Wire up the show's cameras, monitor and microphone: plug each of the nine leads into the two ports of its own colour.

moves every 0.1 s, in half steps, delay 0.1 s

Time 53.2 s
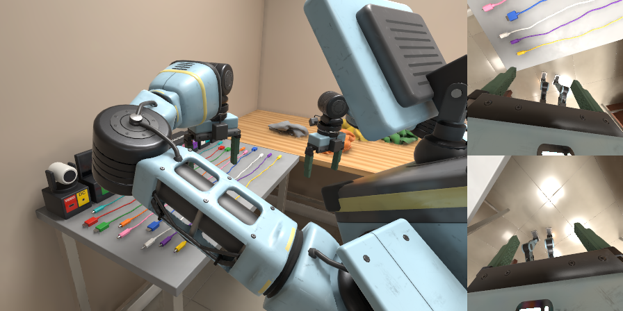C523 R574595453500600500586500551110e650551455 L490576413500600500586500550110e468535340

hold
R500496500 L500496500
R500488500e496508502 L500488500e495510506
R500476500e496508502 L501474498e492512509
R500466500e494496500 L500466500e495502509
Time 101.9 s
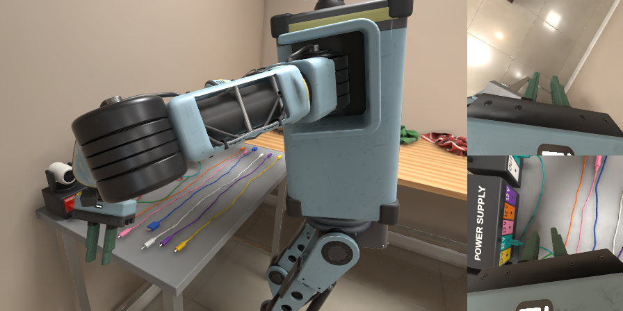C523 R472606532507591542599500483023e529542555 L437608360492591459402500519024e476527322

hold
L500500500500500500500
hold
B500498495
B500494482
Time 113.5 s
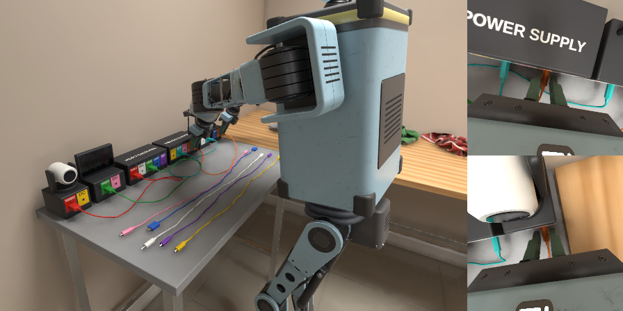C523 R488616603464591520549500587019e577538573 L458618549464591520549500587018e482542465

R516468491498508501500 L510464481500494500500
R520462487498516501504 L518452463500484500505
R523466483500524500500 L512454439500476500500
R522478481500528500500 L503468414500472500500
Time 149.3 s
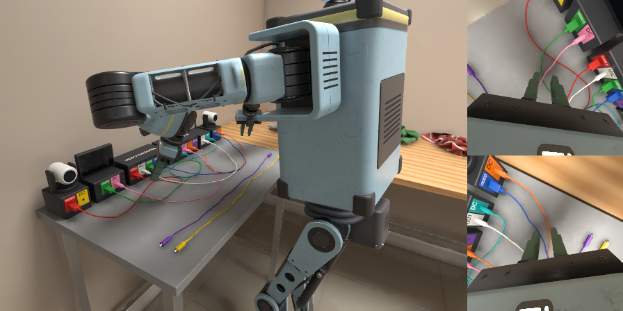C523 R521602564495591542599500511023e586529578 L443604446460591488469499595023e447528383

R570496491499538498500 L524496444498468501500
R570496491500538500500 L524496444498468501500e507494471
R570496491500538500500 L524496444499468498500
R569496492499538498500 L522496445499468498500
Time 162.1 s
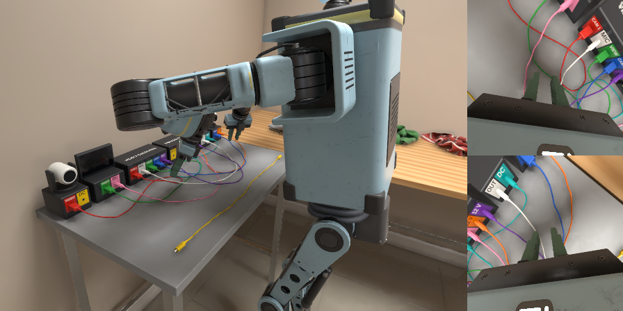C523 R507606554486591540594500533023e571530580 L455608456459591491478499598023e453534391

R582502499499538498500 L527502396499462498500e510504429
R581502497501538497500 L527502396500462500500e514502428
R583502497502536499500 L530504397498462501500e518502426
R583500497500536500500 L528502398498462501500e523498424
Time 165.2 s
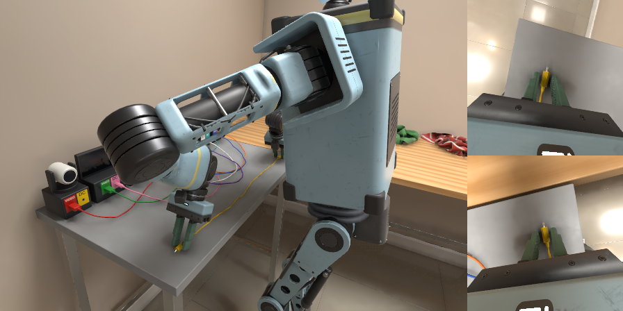C523 R557625553520590537588500452023e595542582 L472626396480591463413500549023e467537352

R500500500
R500500500500500500500
hold
hold
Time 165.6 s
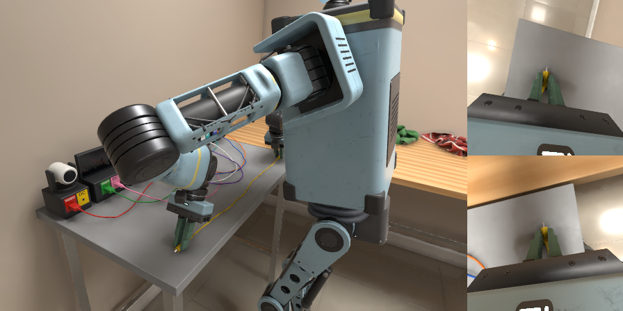C523 R557624553520591537588500452011e596542582 L472626396480591463413500549011e467537352

hold
R498488501500498500500 L500490500500502500500
R494474500500494500500 L496476501500506500500
R474460504500486500500 L484464509500514500500
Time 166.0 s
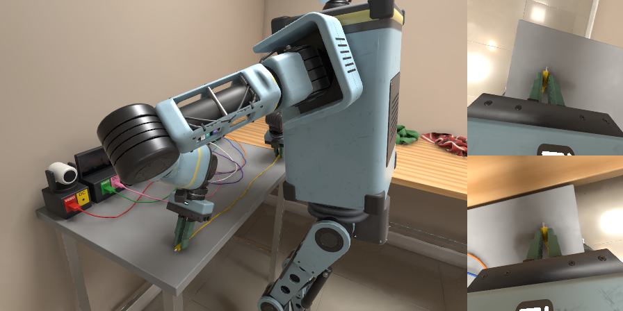C523 R557622553519591537589500454011e596541582 L471624396479591464414500551011e467536351

R447452508500476500500 L467460515500524500500
R422448510500468500500e456470503 L451462522500534500500
R406452508500462500500e444470499 L442468528500538500500
R399462496500460500500e434480492 L437470532500538500500
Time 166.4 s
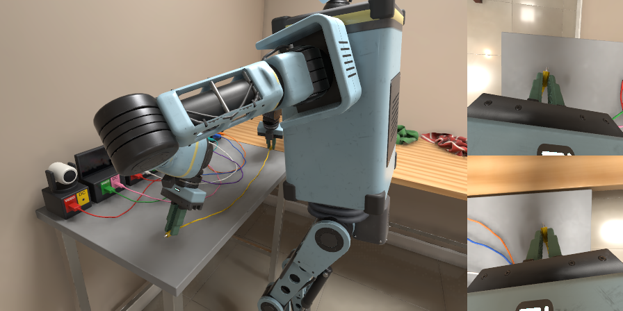C523 R542611555511591541597500475011e588535583 L462616401471591469427500569011e467532350

R399476480500462500500e428490486 L437470532500538500500
R398488466501462502500e420498478 L438474529500540500500
R398494455501462502500e417502471 L438480527500540500500
R398498451501460502500e419502466 L434486529501538502500
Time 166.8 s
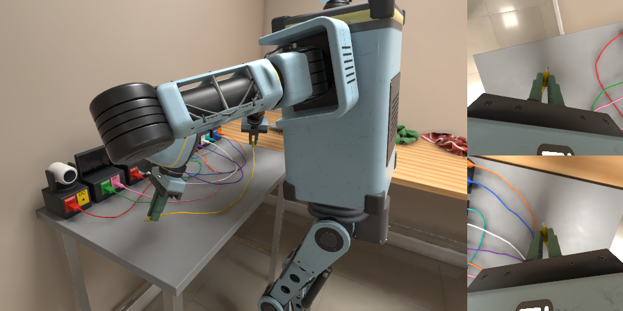C523 R520608548499591542600500503011e571535578 L449611407464591479450501587011e466528349

R398498451500460500500e423498464 L430492530501538502500
R400498450500462500500e428498460 L432498530500540500500
R400498450498462501500e433498458 L432498530500540500500
R399496448499460503500e437494456 L432496530500540500500
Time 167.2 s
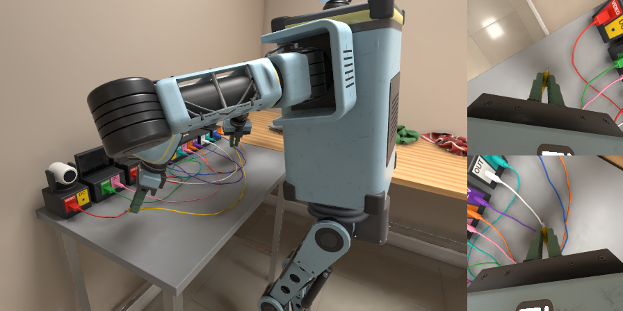C523 R498607538487591540595499532011e555534570 L434609414459591490477500597011e465526351

R399498448501460502500e440496453 L434498529500540500500
R399498448501462502500e443498450 L434498529500538500500
R399498448498462501500e447496448 L432498530502538499500
R402500449498460501500e450498447 L434500529502540499500
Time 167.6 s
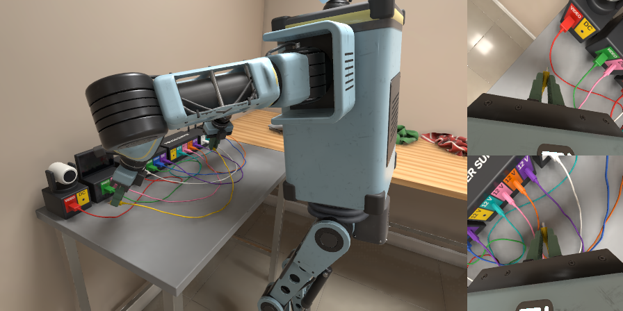C523 R476607527477591534582499558011e542533559 L419609420459591502506500600011e463525353

R403500453501460502500e454500445 L436500528500540500500
R412512469501462502500e466506453 L440512527500540500500
R423526486499462503500e476514462 L442528528500538500500
R438536501499464503500 L448536525501536502500
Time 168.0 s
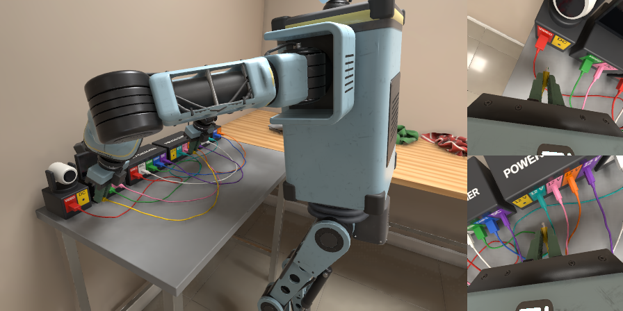C523 R457610519468591526562500579011e534535548 L406612426461591514535500594011e460525359

R450536509501470502500 L458534524501530502500
R468528513500482500500 L472524516500520500500
R482514509500492500500 L482512509500510500500
R493504505 L493504505
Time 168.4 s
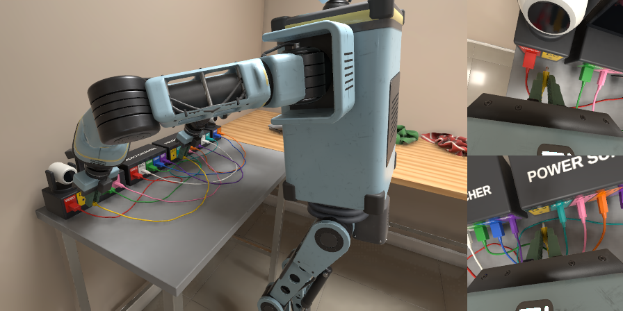C523 R450616521464591521549500587011e532538544 L399618430464591521549500587011e458528365

R499502503
L500500500
hold
R500500500
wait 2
R494500502500498500500 L497500503
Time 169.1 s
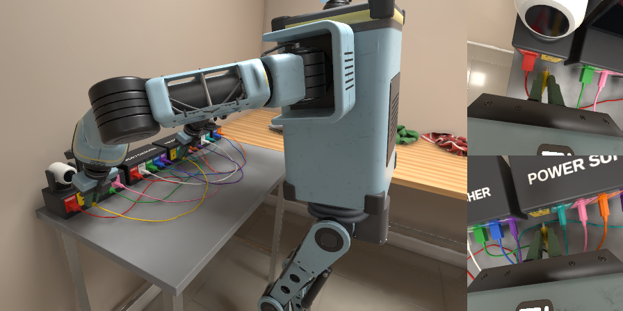C523 R449616522464591521549500587011e532538544 L399618430464591521549500587011e458528365

R489502504 L493500505
R487502505 L493500505
R490502506 L493500505e494494511
R488500507 L490500506
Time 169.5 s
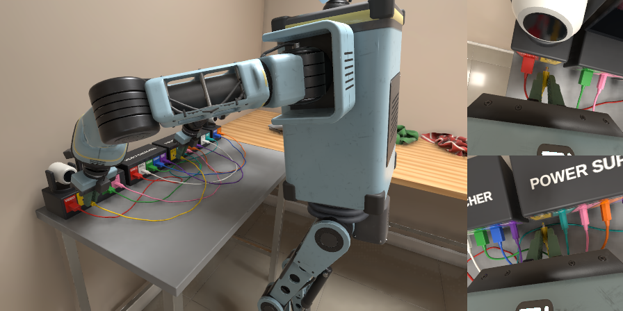C523 R447616523464591520549500587011e532539543 L397618431464591521549500587011e457528367

R486500508 L486500508
R482498509 L482500509
R478500511 L479500513
R473498513 L477498513
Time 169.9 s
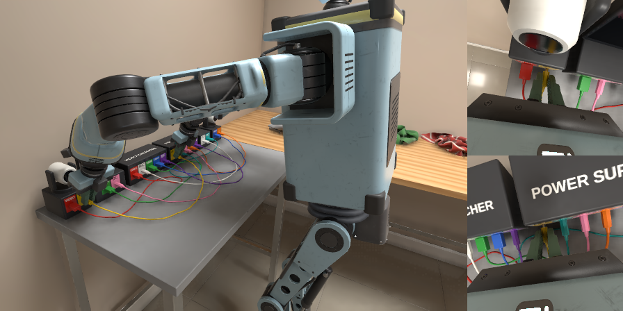C523 R445616524465591520549499587011e530540540 L395618432464591520549500587011e456529371

R470498516 L472498516
R471498514 L474498515
hold
hold
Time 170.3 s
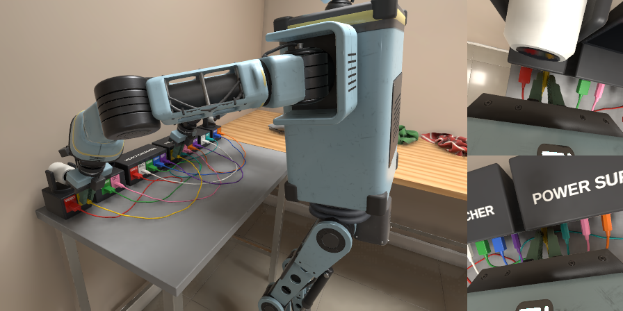C523 R444617525467592520549499587011e529540538 L394618433465592519549500587011e455529373

R483498507 L486498508
R489498504 L493498505
R496498501 L498498501
R501498497e505492513 L504498499
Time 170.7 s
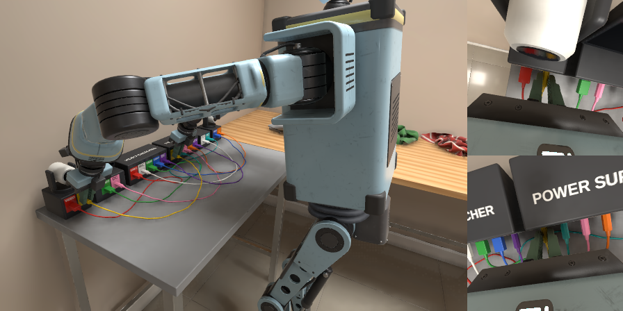C523 R444617525465592520549500587011e530540540 L394618433464591520549500587011e455529371

R503498497e501492508 L504498499
hold
hold
R502498499 L502498499 B500500500
hold
